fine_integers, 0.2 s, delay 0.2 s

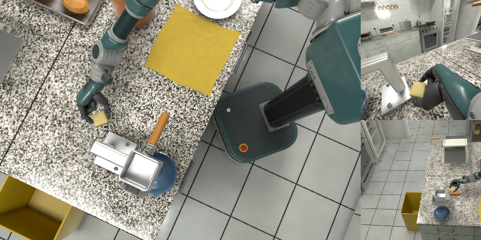R 678 -161 985, 2 70 -71, 100 0 3, 26, tips 15 16 124, 15 69 126, 6 44 67, -10 40 59, -21 40 54. Camera 481 68 2055, -5 -12 -99, -94 35 0
67797,-16102,98479,-17645,-17849,-7498,2585,1489,1563,12447,1485,6937,12551,631,4357,6658,-991,4006,5900,-2142,3983,5389

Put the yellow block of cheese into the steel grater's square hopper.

65974,-13326,107797,-18899,-19185,-7427,1083,1615,3021,12244,1672,5575,12213,632,4463,6310,-993,4144,5681,-2176,4162,5087
